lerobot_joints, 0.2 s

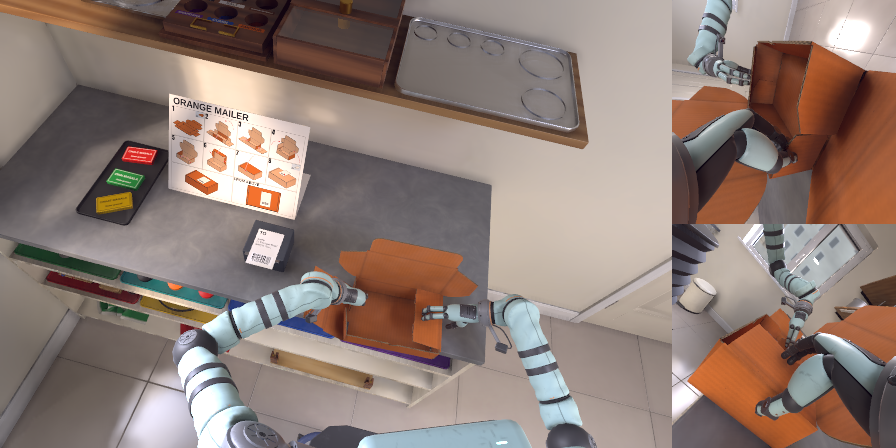R joints 38 36 -27 86 124 -86 -40, 470 -102 944, -1 38 -93, -3 92 38, 66, tips 13 0 104, 18 79 105, 4 79 105. L joints 39 48 -44 106 75 -56 -32, 498 126 918, 51 2 -86, -4 100 0, 0, tips 13 -33 104, 18 -43 106, 5 -43 104. Torso joints 304. Base. Camera 33 168 1967, 54 5 -84, 22 -97 9
{"right_j1.pos": 38.1, "right_j2.pos": 36.0, "right_j3.pos": -26.5, "right_j4.pos": 85.9, "right_j5.pos": 124.3, "right_j6.pos": -85.8, "right_j7.pos": -40.1, "right_grip.pos": 82, "right_thumb_x.pos": 12.7, "right_thumb_y.pos": 0.3, "right_thumb_z.pos": 104.2, "right_index_x.pos": 17.6, "right_index_y.pos": 78.9, "right_index_z.pos": 105.3, "right_middle_x.pos": 3.5, "right_middle_y.pos": 78.7, "right_middle_z.pos": 104.9, "left_j1.pos": 39.0, "left_j2.pos": 48.4, "left_j3.pos": -43.9, "left_j4.pos": 106.0, "left_j5.pos": 75.3, "left_j6.pos": -56.2, "left_j7.pos": -32.0, "left_grip.pos": 0, "left_thumb_x.pos": 12.7, "left_thumb_y.pos": -33.5, "left_thumb_z.pos": 103.7, "left_index_x.pos": 17.6, "left_index_y.pos": -42.7, "left_index_z.pos": 105.5, "left_middle_x.pos": 5.1, "left_middle_y.pos": -43.1, "left_middle_z.pos": 103.8, "t1.pos": 303.9, "forward.pos": 0.0, "left.pos": 0.0, "turn_left.pos": 0.0}

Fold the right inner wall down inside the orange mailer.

{"right_j1.pos": 38.2, "right_j2.pos": 36.0, "right_j3.pos": -26.6, "right_j4.pos": 85.9, "right_j5.pos": 124.3, "right_j6.pos": -85.8, "right_j7.pos": -40.0, "right_grip.pos": 81, "right_thumb_x.pos": 12.7, "right_thumb_y.pos": -0.3, "right_thumb_z.pos": 104.0, "right_index_x.pos": 17.6, "right_index_y.pos": 78.7, "right_index_z.pos": 105.3, "right_middle_x.pos": 4.0, "right_middle_y.pos": 77.7, "right_middle_z.pos": 104.8, "left_j1.pos": 39.1, "left_j2.pos": 48.2, "left_j3.pos": -44.1, "left_j4.pos": 105.5, "left_j5.pos": 75.9, "left_j6.pos": -56.3, "left_j7.pos": -32.4, "left_grip.pos": 0, "left_thumb_x.pos": 16.8, "left_thumb_y.pos": -61.8, "left_thumb_z.pos": 88.4, "left_index_x.pos": 15.8, "left_index_y.pos": -20.6, "left_index_z.pos": 93.5, "left_middle_x.pos": 4.5, "left_middle_y.pos": -35.8, "left_middle_z.pos": 100.5, "t1.pos": 303.7, "forward.pos": 0.1, "left.pos": 0.0, "turn_left.pos": 0.0}
